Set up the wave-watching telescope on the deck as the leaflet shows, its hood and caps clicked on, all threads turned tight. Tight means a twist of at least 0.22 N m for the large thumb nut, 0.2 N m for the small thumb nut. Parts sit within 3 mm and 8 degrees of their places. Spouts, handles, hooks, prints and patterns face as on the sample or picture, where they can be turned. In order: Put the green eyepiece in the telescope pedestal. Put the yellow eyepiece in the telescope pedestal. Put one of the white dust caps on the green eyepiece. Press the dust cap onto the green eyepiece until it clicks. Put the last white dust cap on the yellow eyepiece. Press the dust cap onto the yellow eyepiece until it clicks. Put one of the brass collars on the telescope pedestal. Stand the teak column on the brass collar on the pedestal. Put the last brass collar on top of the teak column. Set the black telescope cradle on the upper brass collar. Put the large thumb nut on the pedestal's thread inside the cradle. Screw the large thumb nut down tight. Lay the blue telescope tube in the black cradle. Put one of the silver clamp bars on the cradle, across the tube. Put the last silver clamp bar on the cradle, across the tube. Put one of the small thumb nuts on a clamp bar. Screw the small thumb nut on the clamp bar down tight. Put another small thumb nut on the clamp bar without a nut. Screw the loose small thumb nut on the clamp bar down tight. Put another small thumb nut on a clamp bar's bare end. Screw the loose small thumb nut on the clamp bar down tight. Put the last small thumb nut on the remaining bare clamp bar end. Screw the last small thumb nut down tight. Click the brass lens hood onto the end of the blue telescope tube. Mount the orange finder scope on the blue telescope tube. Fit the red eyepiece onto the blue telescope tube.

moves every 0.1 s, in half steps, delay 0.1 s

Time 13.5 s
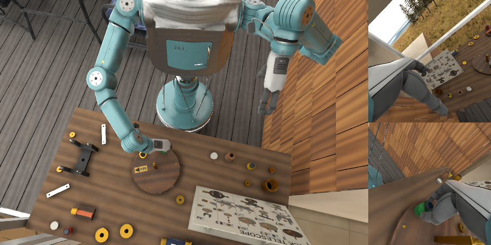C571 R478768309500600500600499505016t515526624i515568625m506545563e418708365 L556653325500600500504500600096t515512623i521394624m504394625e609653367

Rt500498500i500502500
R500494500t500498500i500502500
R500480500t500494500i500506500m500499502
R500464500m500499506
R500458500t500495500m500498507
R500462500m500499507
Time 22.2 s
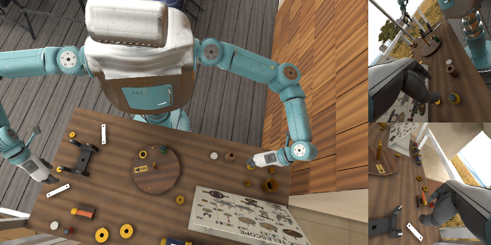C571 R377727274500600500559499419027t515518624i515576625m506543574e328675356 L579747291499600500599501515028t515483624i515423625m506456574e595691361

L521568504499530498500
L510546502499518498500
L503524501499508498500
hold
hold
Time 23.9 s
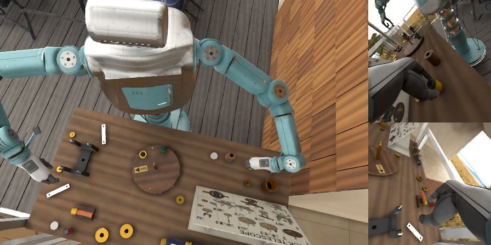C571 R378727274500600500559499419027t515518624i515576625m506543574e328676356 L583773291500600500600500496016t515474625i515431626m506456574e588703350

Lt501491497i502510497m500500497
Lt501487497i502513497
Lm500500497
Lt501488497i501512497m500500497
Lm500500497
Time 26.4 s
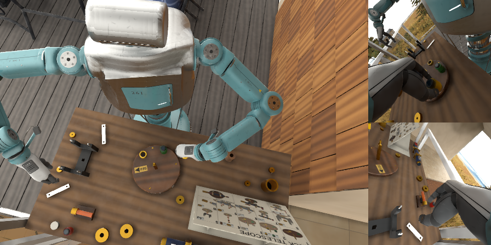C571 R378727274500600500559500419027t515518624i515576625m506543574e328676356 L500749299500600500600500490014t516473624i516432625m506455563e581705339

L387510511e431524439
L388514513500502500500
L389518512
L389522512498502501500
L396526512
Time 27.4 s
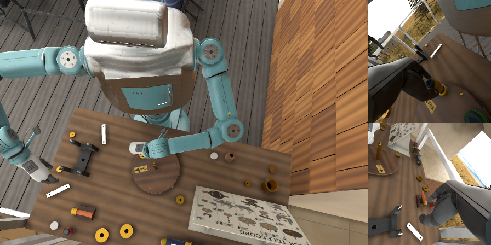C571 R377727274500600500559499419027t515518624i515576625m506543574e328676356 L454761304500600501599500487014t516473624i516432625m506455563e545718318

L500502500
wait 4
L500500500
hold
hold
L500502500
L499506498499500498500
L499510498
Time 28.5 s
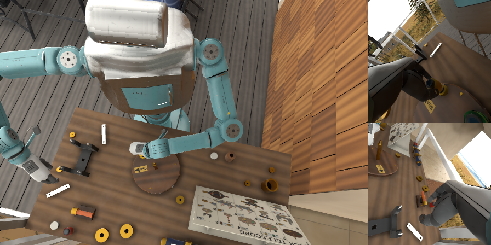C571 R377727274500600500559499419027t515518624i515576625m506543574e328676356 L454762304500600501599500487014t516473624i516432625m506455563e545719319

L499510498
L500510500
L500510500498500501500
L500510500
L502510499
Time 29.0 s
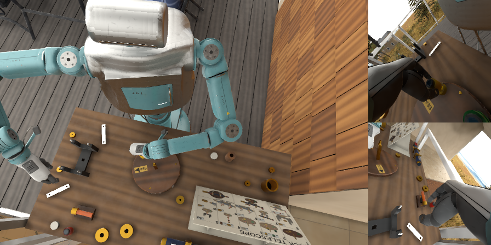C571 R378727274500600500559499419027t515518624i515576625m506543574e328676356 L453765304500600500599500487014t516473624i516432625m506455563e545720319

L502510499
L500510500
L500510500
L500510500
L500508500
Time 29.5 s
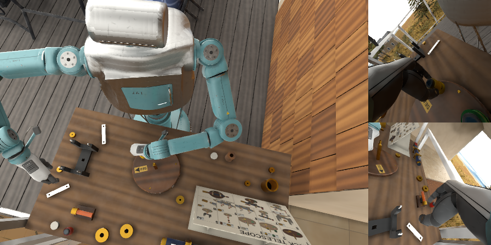C571 R378727274500600500559499419027t515518624i515576625m506543574e328676356 L454767304500600499599500487014t516473624i516432625m506455563e545721320

L500500500
hold
hold
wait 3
L501500502t500489497
L501502502t500495499i501506499
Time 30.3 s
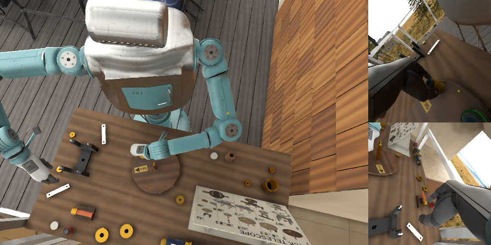C571 R378727274500600500559499419027t515518624i515576625m506543574e328676356 L454768304500600499599500487015t516473624i516432625m506455563e545721320

Lt501500500i500499500
Lt500501500
L500500500t500501500i500498500
Lt500502500i500498500
L500494500t500503500i500497500
L500478500t500507500i500494500m500501505
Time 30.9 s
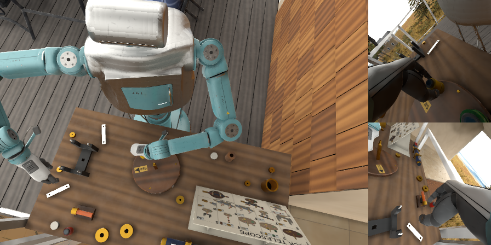C571 R378727274500600500559499419027t515518624i515576625m506543574e328676356 L454768304500600499599500487019t515476624i515429625m506455563e545721321

L500462500i500495500m500502507
L500458500m500501509
L500464500m500500506
L500478500m500499504
hold
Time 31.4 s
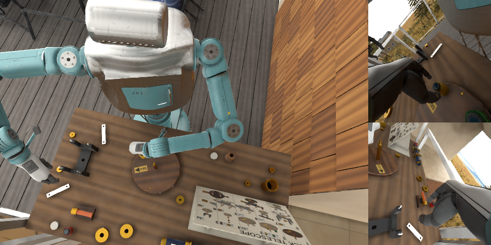C571 R377727274500600500559499419027t515518624i515576625m506543574e328676356 L454759304500600499599500487027t515482624i515424625m506457572e545718319

Lm500500502
hold
hold
L524492500500506500500t500502500i500498500
L552484499500512500500
L582480498500514500500
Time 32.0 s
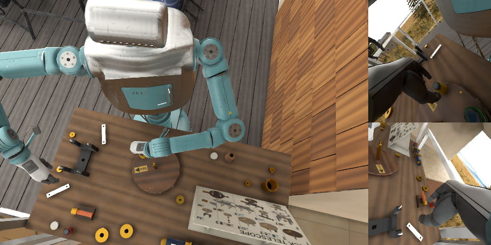C571 R377727274501600500559499419027t515518624i515576625m506543574e328676356 L457758304500600499599500484028t515483624i515423625m506457574e547717318

L601482501502514499500
L610484501502514499500
L612488500500516500500
L614494499500516500500
L614498499502514499500
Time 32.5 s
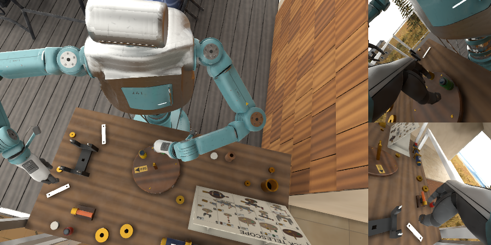C571 R378727274501600500559499419027t515518624i515576625m506543574e328676356 L483753304500600499596500472030t515484624i515422625m506457574e566712327

L614502499501514497500
L614508499501514497500
L612512500499514498500e548472549
L612518500500514500500e543474547
L611524498500516500500e534480542
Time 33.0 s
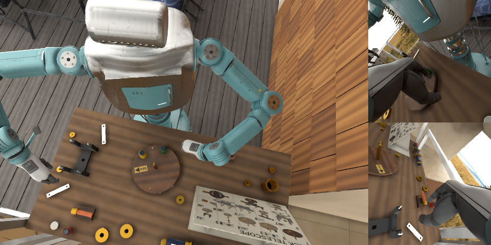C571 R377727274501600500559499419027t515518624i515576625m506543574e328676356 L512755304500600499592500460030t515484624i515422625m506457574e582706340

L607532500502516499500
L600540499501514497500
L587546498499514498500
L559546500499512498500
L529538500499508498500
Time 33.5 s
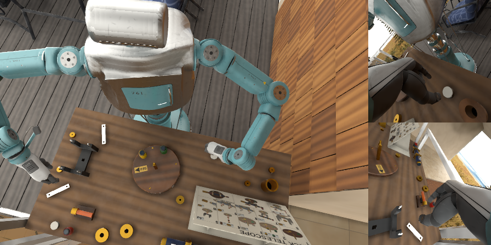C571 R378727274500600500559499419027t515518624i515576625m506543574e328676356 L538765304500600500586500448030t515484624i515422625m506457574e588703349

L509522500
L502508499
hold
hold
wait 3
L498516501501500502500
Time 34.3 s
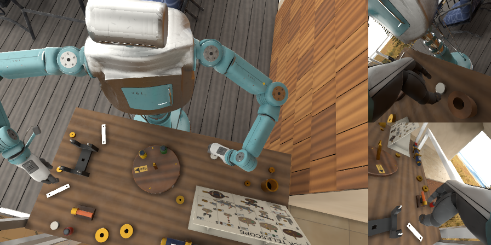C571 R377727274500600500559499419027t515518624i515576625m506543574e328676356 L540769304501600499584499446030t515484624i515422625m506457574e587704350

L496534502
L496542502
L500536500
L500522500
hold
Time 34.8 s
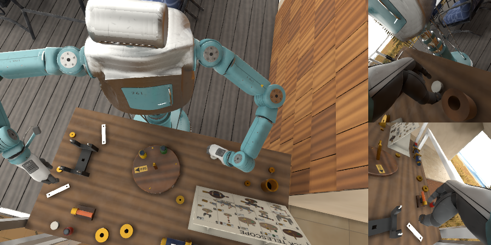C571 R378727274500600500559499419027t515518624i515576625m506543574e328676356 L539776304500600500584500446030t515484624i515422625m506457574e586708349

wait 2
L500500500
L500504500
L500508500
L500508500
L500508500
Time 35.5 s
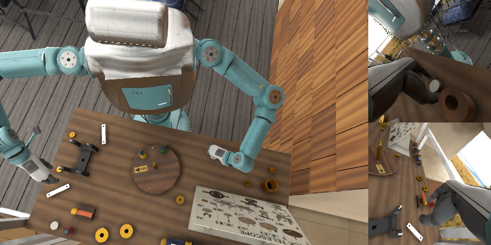C571 R377727274500600500559499419027t515518624i515576625m506543574e328676356 L539778304500600500584500447030t515484624i515422625m506457574e585708349

L500508500
L500508500
L500508500
L500510500
L500510500
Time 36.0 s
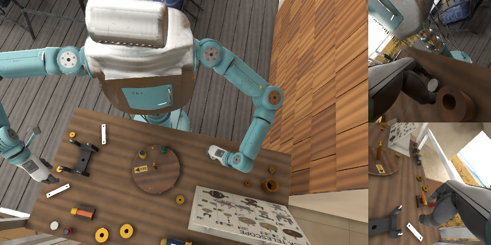C571 R377727274500600500559499419027t515518624i515576625m506543574e328676356 L539780304500600500584500446030t515484624i515422625m506457574e585709349

L500500500
hold
hold
hold
hold
Li499500500
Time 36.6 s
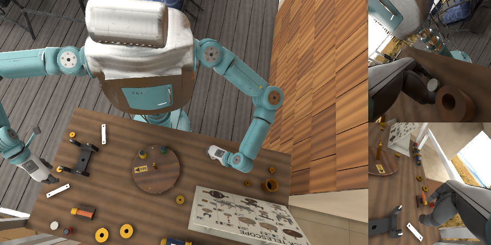C571 R378727274500600500559499419027t515518624i515576625m506543574e328676356 L539780304500600500584500446030t515484624i515422625m506457574e585709349

Lt500496500i500504500
L502500499t500490500i500509500
Lt500488500i500512500
Lt500496500i500506500
L500500500t500497499i500504499m500500499
Lt500493498i501509498m500500497
Lt501488497i502512497
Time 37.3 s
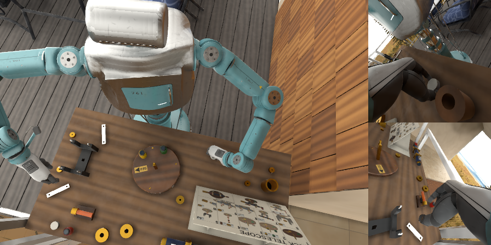C571 R377727274500600500559499419027t515518624i515576625m506543574e328676356 L540780304500600500584500446018t515476624i515430626m506457574e585709349

Lm500500497
Lt501488497i501511497m500500497
Lt501488498m500500497
Lm500500497
Lm500500497
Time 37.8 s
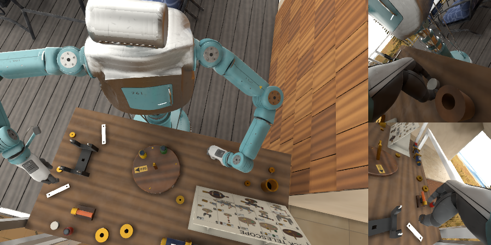C571 R378727274500600500559499419027t515518624i515576625m506543574e328676356 L540780304500600500584500446015t515475624i515432625m507456569e585709349

hold
Lm500500497
hold
hold
L500486500m500499498
L500466500
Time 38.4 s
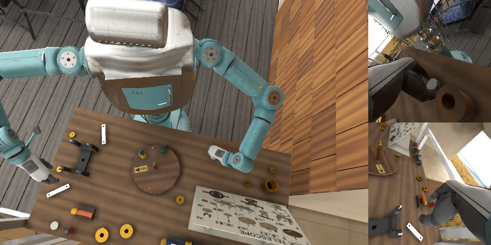C571 R378727274500600500559499419027t515518624i515576625m506543574e328676356 L540780304500600500584500446015t515475624i515432625m507456565e585709349

L492458501
L477462504502498499500
L451464504
L427460504500496500500
L411458507
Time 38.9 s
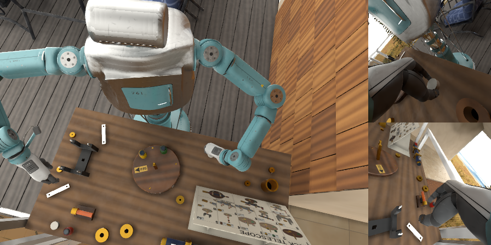C571 R378727274500600500559499419027t515518624i515576625m506543574e328676356 L533770305500600500585500447016t515475624i515432625m507455563e586707349

L407456507501496502500
L403458509501496502500
L403460509e470506457
L403464509500498500500e465506452
L401468509501496502500e458508451
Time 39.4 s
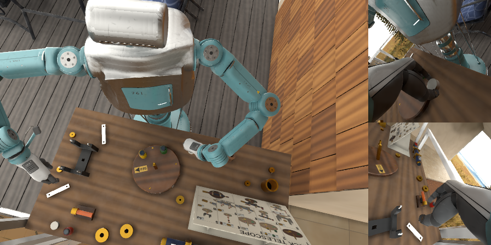C571 R378727274500600500559499419027t515518624i515576625m506543574e328676356 L508759307500600500587500450016t515475624i515432625m507455563e580709340

L399474510501496502500
L398478508
L405492508500496500500
L417508506
L443524506
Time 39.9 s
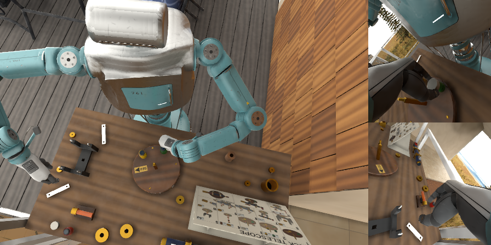C571 R377727274500600500559499419027t515518624i515576625m506543574e328676356 L483754309501600500588500453016t515475624i515432625m507455563e567712327

L473532503
L494524501
hold
hold
L500500500500498500500
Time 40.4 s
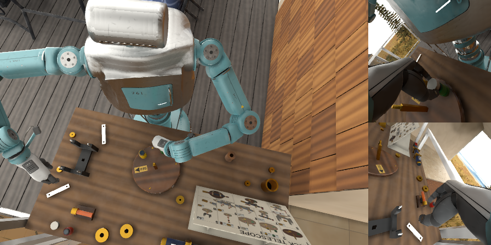C571 R378727274500600500559499419027t515518624i515576625m506543574e328676356 L478759309500600500588500453016t515475624i515432625m507455563e561716325

hold
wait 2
L502502499
L502506499
L502510499
L499512498
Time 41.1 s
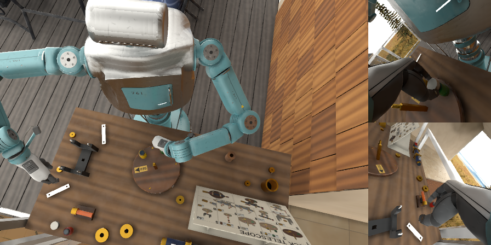C571 R377727274500600500559499419027t515518624i515576625m506543574e328676356 L478760309500600500589500454016t515475624i515432625m507455563e561716326

L499512498498500501500
L500512500
L500512500
L500510500
L500508500
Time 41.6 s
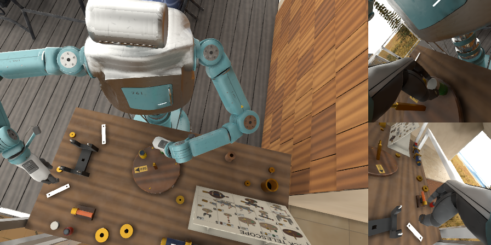C571 R378727274500600500559499419027t515518624i515576625m506543574e328676356 L478763309500600500589500454016t515475624i515432625m507455563e561717327

L500506500
L500500500
hold
hold
hold
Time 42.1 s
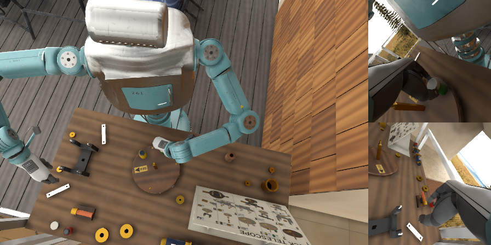C571 R377727274500600500559499419027t515518624i515576625m506543574e328676356 L478763309500600500589500454016t515475624i515432625m507455563e561717327

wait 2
Lt500489497i502510498
L500502500t500495499i501505499
Lt500501500i499500500
Li499499500
L500500500t501502500i500498500
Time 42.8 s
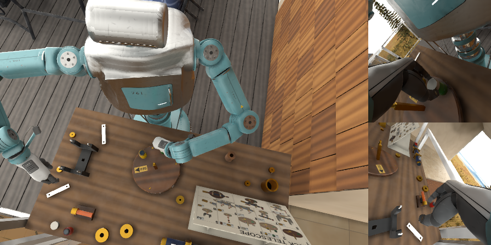C571 R378727274500600500559499419027t515518624i515576625m506543574e328676356 L478763309500600500589500454017t515475624i515431625m507455563e561718327

Lt500502500i500498500
L500496500t500503500i500497500
L500486500t500506500i500494500m500501504
L500476500t500506500m500501507
L500472500m500502507
L500476500t500496500i501503500m500500508
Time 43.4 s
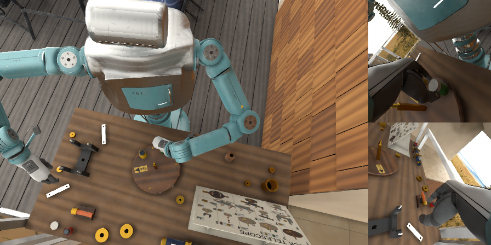C571 R378727274500600500559499419027t515518624i515576625m506543574e328676356 L478761309500600500589500454026t515482624i515424625m507457567e561717326

Lt500494500
Li500504500
L500502500t500496500i500504500
Lt500497500i500504500
L500504500t500497500i500504500
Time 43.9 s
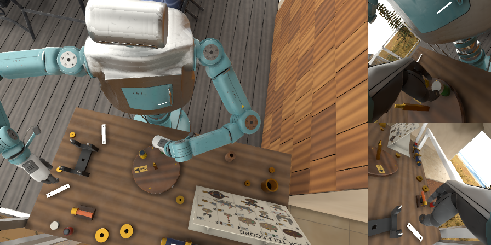C571 R377727274500600500559499419027t515518624i515576625m506543574e328676356 L478758309500600500589500454020t515477624i515428625m507457574e562715325

Lt500497500i500504500
L500504500t500497500i500504500
Lt500496500i500504500
L500502500t500496500i500504500
L500502500t500496500i500504500
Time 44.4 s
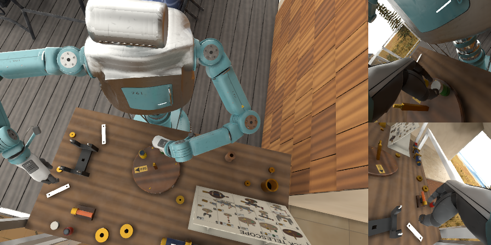C571 R378727274500600500559499419027t515518624i515576625m506543574e328676356 L478759309500600500589500454012t515473624i515434625m507457575e562716326

Lt500496500i500504500
Lt500496500i500504500
Lt499496500i500504500
Lt499496500i500504500
Lt500496500i501504500
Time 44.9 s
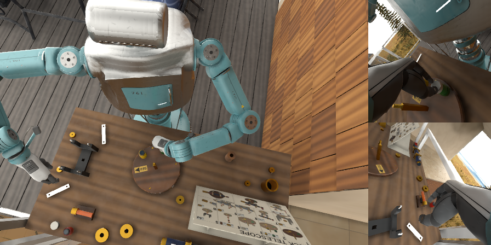C571 R378727274500600500559499419027t515518624i515576625m506543574e328676356 L478759309500600500589500454003t515467624i516440625m507457575e562716326

Lt500496500i500504500
Lt500496500i500504500
Lt500496500i500505500
L500502500t500496500i501505500
L500506500
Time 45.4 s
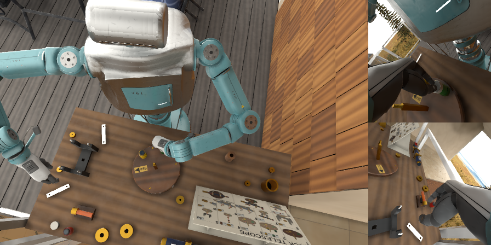C571 R378727274500600500559499419027t515518624i515576625m506543574e328676356 L478759309500600500589500454000t515461624i516445626m507457575e562716326

L500510500t500493498i501508497m500500499
L500510500t502483494i503517493m500500497
L500512500i503517493
L500514500t503474488i505524488m500500497
L501518502t503473488i504525487m500500497
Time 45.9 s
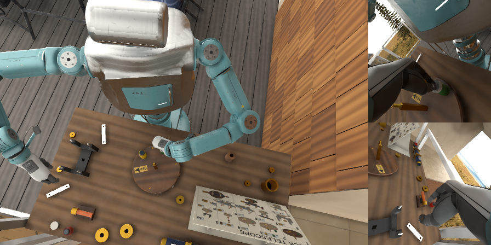C571 R378727275500600500559499419027t515518624i515576625m506543574e328676356 L478760309500600499589500454000t515459624i518450625m507456572e561716326

L500520500m500500497
L500524500t504474488m500500497
L500526500m500500497
L500530500m500500497
L500534500m500500497
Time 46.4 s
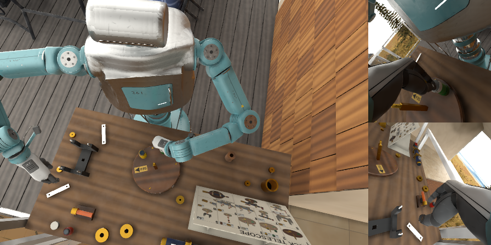C571 R378727275500600500559499419027t515518624i515576625m506543574e328676356 L478760309500600499589500454000t515458624i517450625m507456568e561716326

L499500498m500500497
L500500500
Lm500499498
L501502502
hold
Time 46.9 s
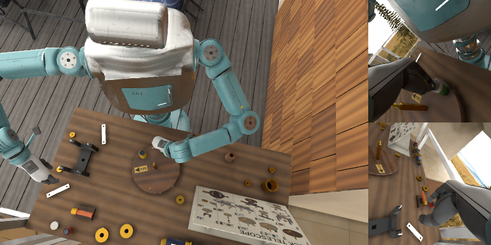C571 R377727274501600500559500419027t515518624i515576625m506543574e328676356 L478760309500600500589500454000t514458624i517450625m507456564e561717326

hold
L501488502t505476489i504523488
L501474502t503490495i501509495m500500503
L500466500t502513500i499486500m500502507
L500472500t501525500i498474500m500501507
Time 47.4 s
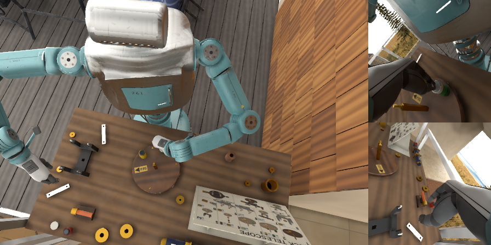C571 R378727274500600500559499419027t515518624i515576625m506543574e328676356 L478758309500600500589500454000t513458624i517450625m507455564e562716326

L500484500t501524501i499475501
Lm500500502
L500498500i500494500m499500504
hold
hold
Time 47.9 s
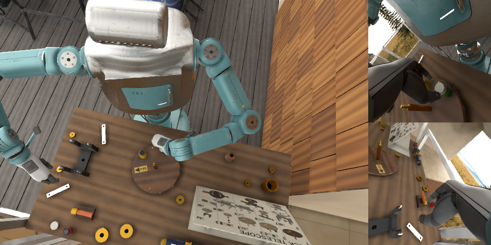C571 R378727274500600500559499419027t515518624i515576625m506543574e328676356 L478754309500600500589500454027t515482624i516423626m507457571e562714325

hold
R494512481500508500500t501498500i501502500 L518494501500490500500
R486526460500516500500 L540484502500480500500
R479542435500520500500 L571470503500474500500
R472550418500522500500 L592460505501470502500
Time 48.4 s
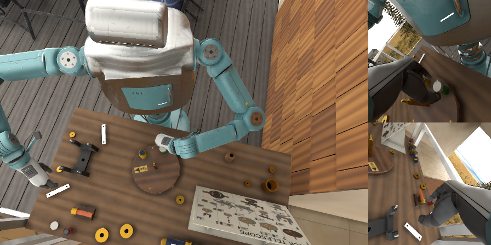C571 R376730269501600500553500415029t515516624i515577625m506543574e328677353 L483751310500600499593500462029t515483624i515422625m506457574e566713327

R470556408500522500500 L604454506501470502500
R469558407499522503500 L606452507500470500500
R468560409499522503500 L608452506502470499500
R469564411498522501500 L607454504502470499500
R470568413498522501500 L607458504502470499500
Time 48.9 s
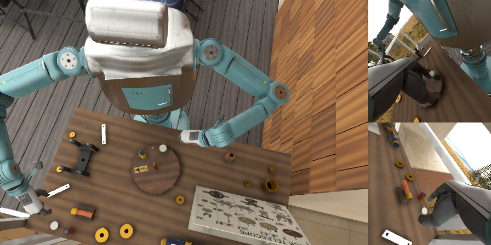C571 R368745246500600500536500407030t515516624i516578625m506543574e333687337 L510739311499600500599501489029t515483624i515422625m506457574e587702347

R471572416498522501500 L608460506500470500500
R475578424499522503500 L610462505500470500500
R478582436499522503500e553538441 L612466505502470499500
R485572456499518503500 L614474506502470499500
R492554477498512501500 L614480506500470500500
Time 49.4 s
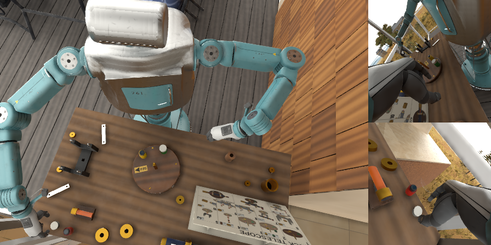C571 R362764227500600501518501402030t515516624i516578625m506543574e345699321 L538729313499600500599501516029t515483624i515422625m506457574e598684373

R497530493498506501500 L613488506500470500500
L606496507502470499500
L579502504501472497500e493472543
L545504502499478498500
L518502501500488500500
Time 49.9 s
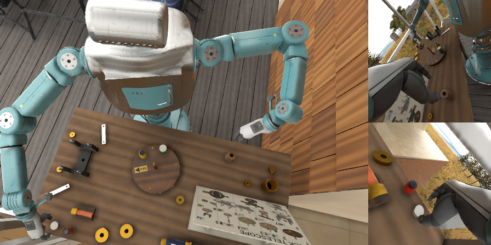C571 R361770225500600500514500401030t515516624i516578625m506543574e349702318 L563727314499600500591501541029t515483624i515422625m506457574e597670390

hold
hold
hold
R500520500
R502542499t500503500i500498500
R502552499t500508500i500492500
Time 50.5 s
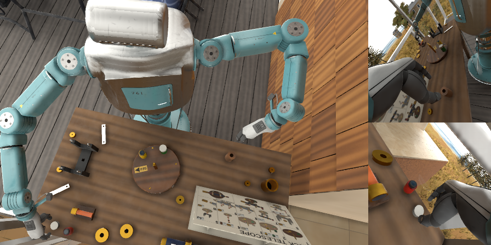C571 R361771225500600500514500401030t515516624i516578625m506543574e350702318 L565728314499600500590501544029t515483624i515422625m506457574e596669391

R501544497t500512500i500489500
R500526500t500511500i500489500
Rt500502500i500498500
Rt501505499i501494498m500500498
Rt501510497i502489496m500500497
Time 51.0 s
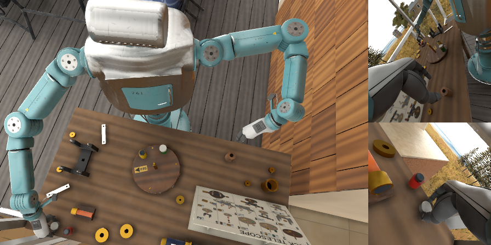C571 R361779225500600500514500401017t515524624i515570626m506543574e353707316 L565728314499600500590501543029t515483624i515422625m506457574e596669391

Ri501489497m500500497
R500502500t501512498i501488498m500500497
Ri501489498m500500497
R500488500m500500497
R500468500m500500497
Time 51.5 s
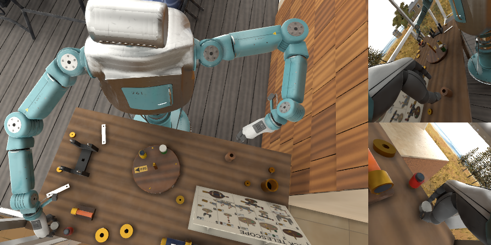C571 R361779225500600500514500401016t516525624i516569625m507543569e353707316 L565728314499600500590501543029t515483624i515422625m506457574e596669391

R506450504500494500500
R517444514500482500500m500500497
R535442528500472500500
R553442544502466499500
R567444556502462499500m500501498e464466532
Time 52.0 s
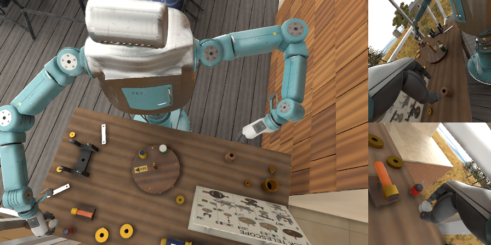C571 R366767229499600500527500404016t516525624i516569625m507543565e347701320 L564728314499600500590501543029t515483624i515422625m506457574e596669391

R574450563501460497500
R580458567501460497500
R583466568502460499500
R584472570502460499500
R585476572502460499500
